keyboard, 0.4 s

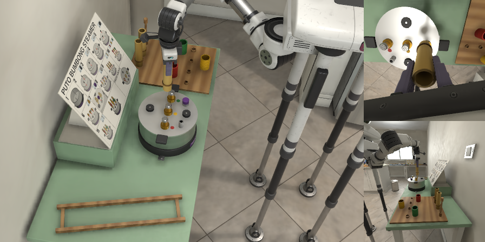R 8 1179 1207, 0 100 1, -12 -1 99, 31. Base. Camera 1481, 4 77 63, 100 -5 0

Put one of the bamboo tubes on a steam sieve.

> a3 r9 s88 x31
